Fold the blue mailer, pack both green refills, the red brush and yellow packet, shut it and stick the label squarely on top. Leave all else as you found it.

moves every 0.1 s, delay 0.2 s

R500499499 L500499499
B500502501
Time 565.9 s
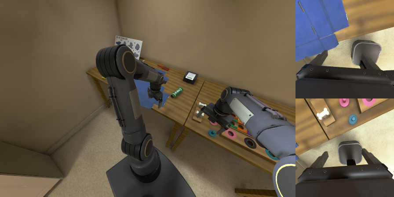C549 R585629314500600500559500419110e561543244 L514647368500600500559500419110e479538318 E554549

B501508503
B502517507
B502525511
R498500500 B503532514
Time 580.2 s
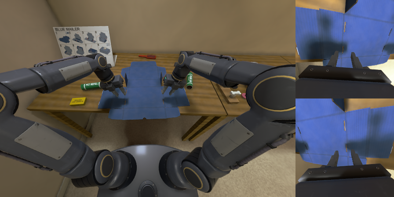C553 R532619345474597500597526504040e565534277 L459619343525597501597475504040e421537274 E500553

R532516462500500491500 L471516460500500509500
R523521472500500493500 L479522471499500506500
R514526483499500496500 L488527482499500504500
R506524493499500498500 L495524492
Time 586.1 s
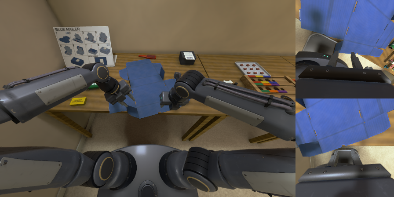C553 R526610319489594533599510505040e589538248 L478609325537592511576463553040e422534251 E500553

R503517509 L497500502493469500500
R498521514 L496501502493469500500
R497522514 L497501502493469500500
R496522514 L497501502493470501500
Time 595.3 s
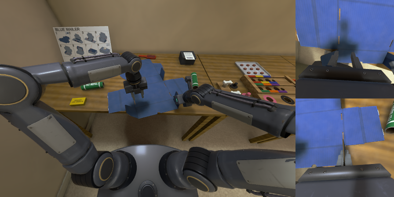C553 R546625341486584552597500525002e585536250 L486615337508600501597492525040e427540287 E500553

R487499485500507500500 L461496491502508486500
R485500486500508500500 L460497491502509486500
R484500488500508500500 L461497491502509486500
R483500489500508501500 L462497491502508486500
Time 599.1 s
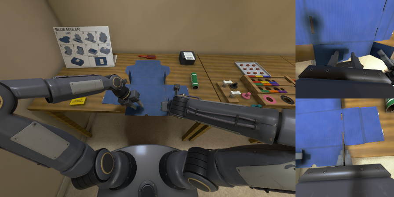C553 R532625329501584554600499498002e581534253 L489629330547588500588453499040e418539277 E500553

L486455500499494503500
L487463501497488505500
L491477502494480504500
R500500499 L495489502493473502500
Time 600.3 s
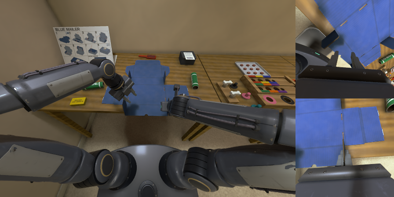C553 R532625329501584555600500498002e582534253 L480610332532594514557469576040e422535259 E500553

L497501501493469500500
L498501501493471500500
L498500501496482500500
L499499500499494500500
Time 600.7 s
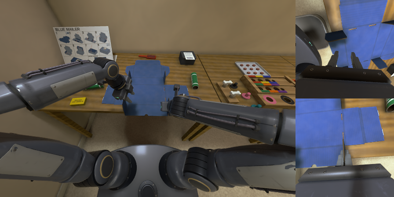C553 R532625329501584555600500498002e582534253 L479610333524596517517479596040e422535261 E500553

hold
hold
R501497502493500500500 L500499499500500500482
R501495506486500500500 L502499499
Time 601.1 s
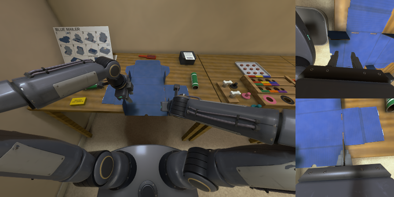C553 R532625329501584555600500498002e582534253 L478610334521596517501483598040e422535262 E500553

R501494509478501500500 L512500497502500500500
R501494511472501500500 L523502496505501500500
R500495514468501501500 L528503495506501500500
R499498514468500501500 L528502495506500500500
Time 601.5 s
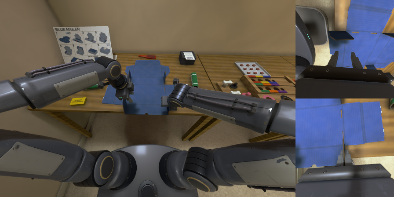C553 R532623331501593538600499498002e577533256 L480610333521596518501482598040e422535262 E500553

R500500514468500501500 L528502495506500500500e502502513
R500501513468500500500 L528502495506500500500
R500503512469500500500 L527502496505500499500
R501504511471500500500 L528502495505500499500
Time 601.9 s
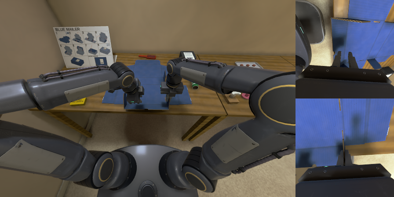C553 R532621338499600492600501499002e560532276 L493611331521594526502473596022e424535267 E500553

R501505509474500500500e477530552 L528502495506500500500
R500505506480500500500 L526503496505500500500
R500503503488500499500 L518510500503500500500
L509517505
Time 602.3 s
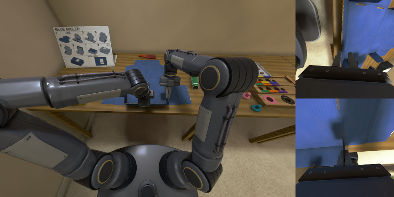C553 R532622343499588452600501498002e549543300 L505612330521592534501465594022e427535273 E500553

L505520508
L505520510
L505520511
R501501498499500500500 L505519510
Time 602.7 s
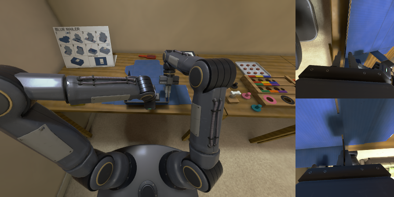C553 R532623344499583444600500499002e546547305 L510619332521591536501463593022e432536280 E500553

L503511506
hold
R500501498 L500499499
hold
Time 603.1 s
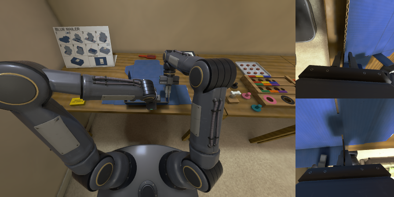C553 R532623344499582443600501498002e547547305 L512627336521591536501463593022e436538287 E500553

L500500499500500500478
L500500498
L500500496
L500500495
L500501496
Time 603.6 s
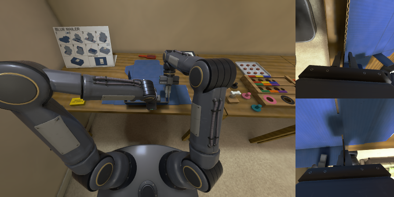C553 R532623344499582443600501499002e547547305 L512627335521591536501463593021e436538287 E500553

hold
L500501497500501500500
hold
hold
R500500499500500500540
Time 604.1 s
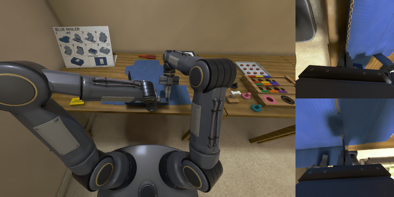C553 R532623344499582443600500499002e547547305 L512627335521591537501462593002e436537286 E500553

R500500499500500500540 L499500497
R500500499499500500540
R501496501501501500540 L500500498498501500500
R502478505506504505540 L500500502489501500500
R501461511511510510540 L500500505479500501500
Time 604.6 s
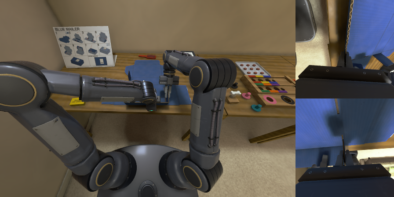C553 R532623344499582443600501498015e547547305 L512627334521591537501462593002e436537286 E500553

R499464521505519513540 L500500507474500501500e497521538
R496477528496527515540 L500500506475501500500
R493490531488530515530 L500501504484501500500
R492496531485530515500 L500501500494500500500
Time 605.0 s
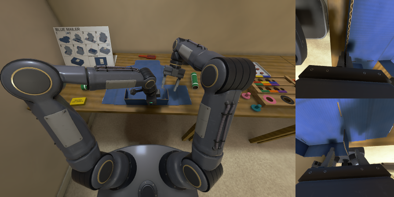C553 R532610351475584453596516478073e553544301 L512626337521597509502490600002e435542295 E500553

R492499531483530515500 L500501498
R493499532483531514500
R493499534483531514500
R493499534484530514500
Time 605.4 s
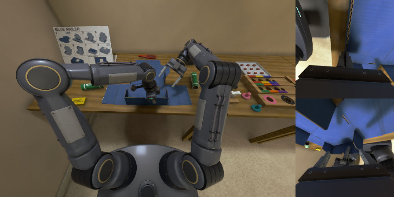C553 R529608365437564456571525434095e559554313 L512626337521598501502499600002e435546300 E500553

R494499534484530514500
R495501535484530514500
R496510535485528513500
R497521533486526512500
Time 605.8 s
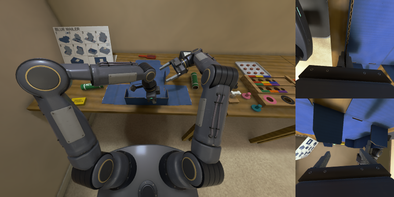C553 R526608380411540478529515406095e566562318 L512626337521598501502499600002e434545300 E500553

R498537522491516508500e502520513
R498544508497506503500
R498523490
R499492475
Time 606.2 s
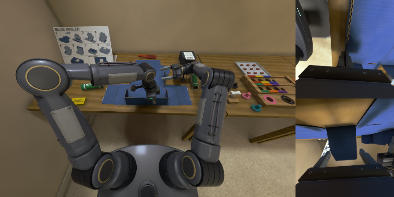C553 R525619392403524501499500400095e570568322 L512626337521598501502499600002e434545300 E500553

R499477468
R499477466
R498482464
R498488461
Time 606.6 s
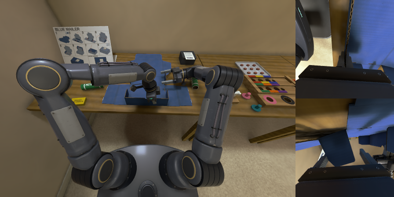C553 R525617383403524502498501400096e570563318 L512626336521598499503500600002e434546300 E500553

R498496459
R498503460
R497510463e500488485
R496514470
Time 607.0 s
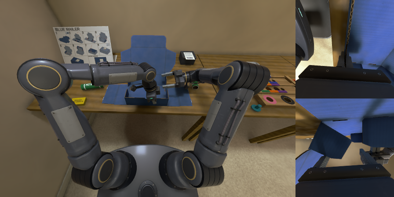C553 R525613368403524503498502400096e572551307 L512626337521598499503501600002e435546301 E500553

R496513481
R496510493
hold
hold
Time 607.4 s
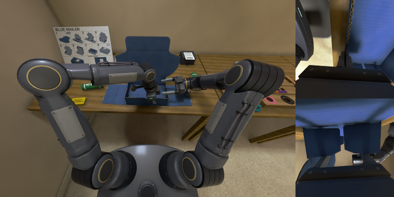C553 R524616359403523503498501400095e573547302 L512626337521598499503500600002e435546301 E500553

R499507497499500499500
hold
hold
L499501502500499500540
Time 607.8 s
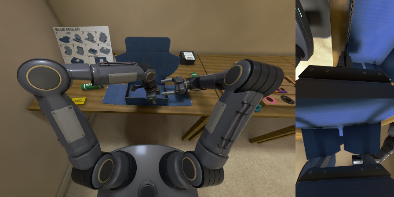C553 R523616359403524502498501400094e573547302 L512626337521598499503500600002e435546301 E500553

L499500502500499501540
L499500502500499501540
L499497501500499500540
L496479498500500500500
L491461498501502501500
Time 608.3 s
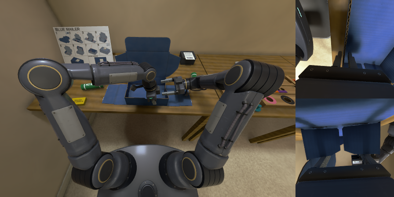C553 R523616358403523502498500400095e573547301 L512626337521598499502500600026e435546301 E500553

L482458501505511504500
L472468504509521508500
L466483508513528512500e489496487
L464496512515533515500
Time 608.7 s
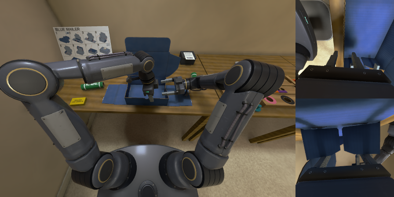C553 R523616358403523502498500400095e573547301 L506612338517598502514495599045e432543295 E500553

L463502513516535516500
L464503513516535515500
L465502513516535515500
L465502513517535516500
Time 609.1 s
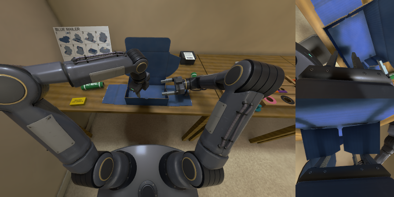C553 R523616358403524502498500400095e573547301 L491610343501598521561483577045e427540288 E500553

L466501513517535516500
L468502514516534515500
L470505515515533514500
L475510516513529512500
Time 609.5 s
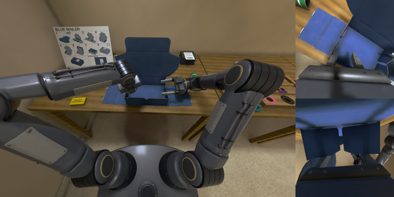C553 R523616358403524502498500400095e573547302 L476611349497589545594488531045e421538275 E500553

L486515517508517508500
L496520517503506503500e493507523
L503523517
L504522515
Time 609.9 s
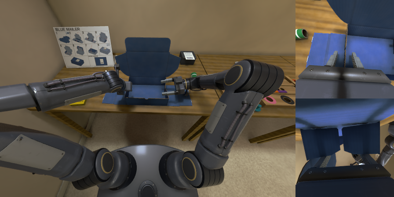C553 R523616358403524502498500400095e573547302 L467617357502581559600500496045e419537267 E500553

L504518512
L503512509
L501507505
L500502501
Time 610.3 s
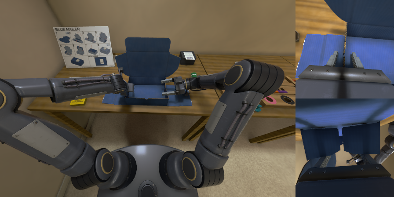C553 R523616358403524502498500400095e573547302 L469626363502581559600500496045e417541280 E500553

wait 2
R499507499500500499485 L500499499500500500460
L500498499500500500460
R500506499 L500498500500500500460
L500499500
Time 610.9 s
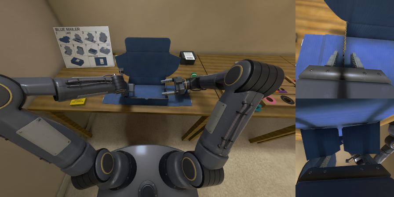C553 R523616358403524502498500400095e573547302 L469627364502581559600500496045e418542282 E500553

L500500499500500500462
R500505499501500500500
hold
R500502499501499499500
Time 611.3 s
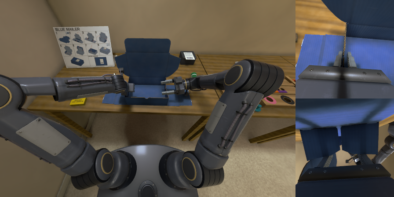C553 R523616358403524502498499400081e573547302 L469627364502581559600500496009e418542282 E500553

R503485498504498496500
R509469496509495492500
R519472493520490483500
R530486490530485474500 L500498499
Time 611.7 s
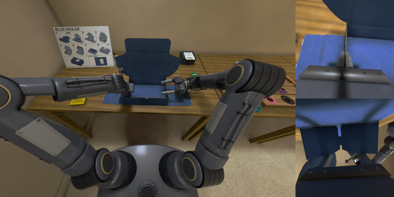C553 R524614357403526501499502400080e573546299 L469627363502581559600500496002e418541281 E500553

R536496490535482470500 L500488499
R538500491536481469500 L500477500
R538501492535482469500 L500473504
R538502492535482469500 L500475509
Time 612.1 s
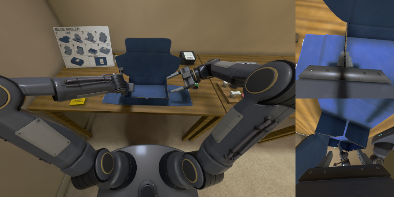C553 R535606354418557500525536410080e573538284 L469625363502581559600500496002e418541280 E500553

R538504491535482468500 L500483518
R537507490532482467500 L502493526
R536513487530482464500 L503497529
R535519483528483463500 L502497527e499512525
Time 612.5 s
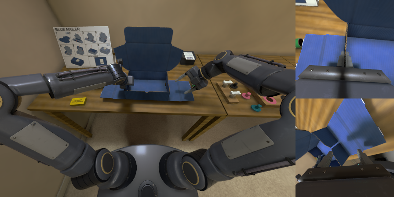C553 R552608351450584521568553449080e577534265 L469615368502581558600501496002e418541280 E500553

R531523481524485464500 L501498516
R527525480520487465500e503506466
R518523490514492475500e493500488
R508521505506496489500 L500499499
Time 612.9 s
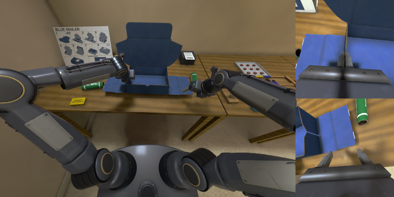C553 R567615344487586549597521488080e584536243 L469615379502581558600501496002e417545289 E500553

R501520516
R501519518
R501519517
R501518516
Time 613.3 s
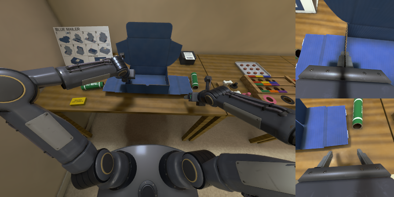C553 R571625345501581559600500497080e582535246 L470614379502581559600500496002e417545289 E500553

R501511512 L500499499500499499500
R501499506
R499484501 L500500499
R496471499 L500503499
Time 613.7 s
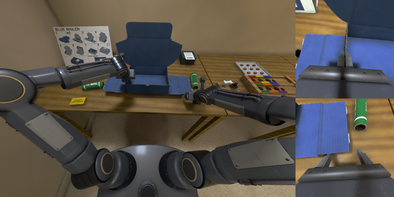C553 R571632352502581558600500497080e580534259 L470614379502581559600500497002e417545289 E500553

R491469500499499502500 L500509499
R484476501497496506500 L500516499
R479481505495493511500 L500520499
R476482508493490516500 L500518499501501501500
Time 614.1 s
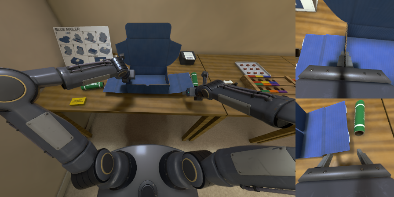C553 R570623353501581558600501497080e581534253 L470616379502581559600499497002e417545290 E500553

R472478513492489518500 L500516498
R470474519493490518500 L499512499
R469476524494493515500 L499508499
R470483526496495511500 L500504499
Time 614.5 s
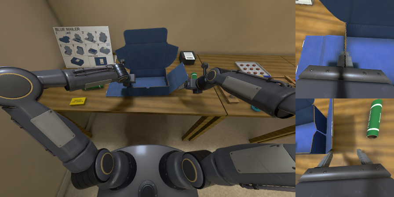C553 R560615356477585548597521509080e580534256 L470624379503581558600497498002e417547292 E500553

R471487526498498505500
R476492523499502499500
R478497520500504494500
R478501518500505491500
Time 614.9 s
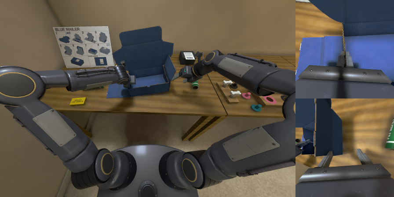C553 R548607367461583540592536515080e578535269 L469626379502581559600498500004e418547293 E500553

R479506516500506490500
R480511516500506489500
R483515516500506488500
R486518517500506488500
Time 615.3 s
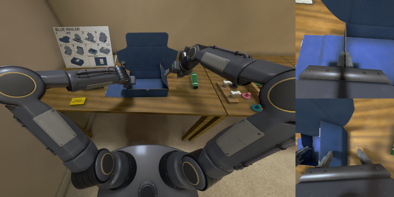C553 R538607375473587541596525509080e572535278 L469626379501581559600500499002e418547294 E500553

R490522517501506488500
R495523516501506489500
R501524514501505492500
R508526511500503495500
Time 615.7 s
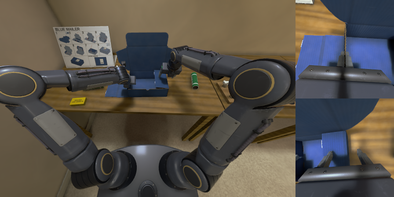C553 R532614382492590542600508502080e561537287 L469626379500580559600500499002e419547294 E500553

R510521507
hold
R504503500501501499500
hold
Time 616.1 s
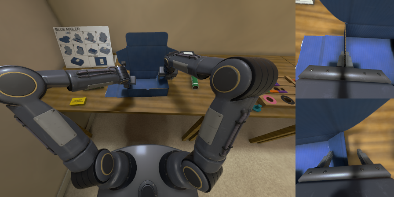C553 R533624387500591542600501498080e555539294 L469626379500580560600500499002e419547294 E500553

hold
R502501499500501499460
R503503498501501499460
R503505497503501498460
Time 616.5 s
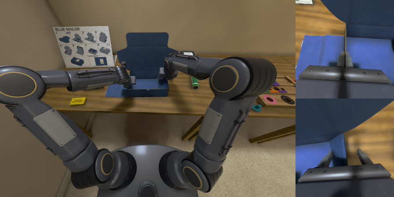C553 R534624387501591542600501497080e555539294 L469626379501580560600500498002e419547293 E500553

R504507496504501497500
R505508496504502497460
R505506496504501498460
R503505496504500499464
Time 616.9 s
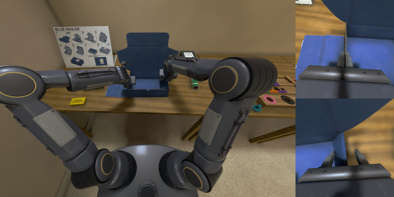C553 R534626386503589546600499496058e554539293 L470626379501580560600500498002e419547293 E500553

hold
R502502499500500501500
R501502500500500501500
R500502500500500501500
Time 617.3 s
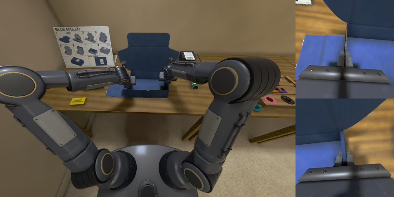C553 R535628385504586550600498496010e553538291 L470626379502580560600500497002e418547294 E500553

hold
hold
R503504499500503496507
R504505499499505492500
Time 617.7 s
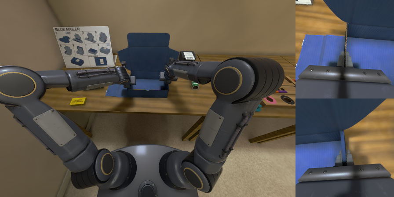C553 R535628385501586550600500497009e554538291 L470626379502580560600500497002e418547293 E500553

R505507500499506491500
R504509500499506491500
R504514500499506492500
R502514500
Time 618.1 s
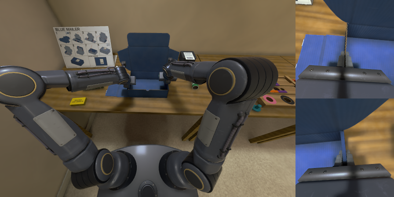C553 R535628385507586550600495495011e551538291 L470626379502580560600500497002e418547294 E500553

R501518499
R501523499500502498500
R501523499
hold
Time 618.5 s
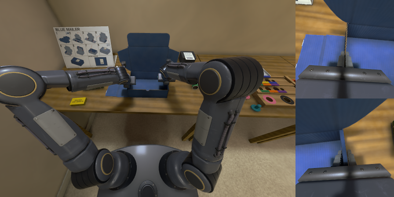C553 R536630386513586549599490491018e546539293 L470627380502580560600500497002e418547294 E500553

hold
hold
hold
hold
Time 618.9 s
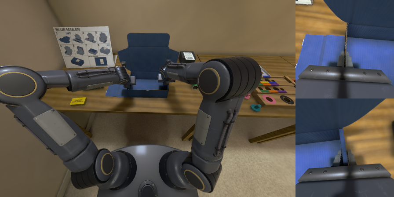C553 R536631386513587548599490491018e547539294 L470626380502580560600500497002e418547294 E500553

R501519500502501498506
R501520500
R501520500502501498500
hold
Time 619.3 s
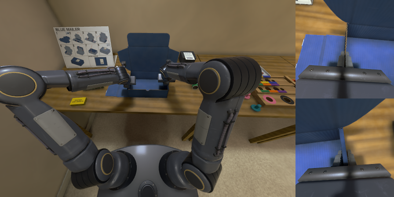C553 R536631386513587548599490491018e547539294 L470626380502580560600500497002e418547294 E500553

hold
hold
hold
hold
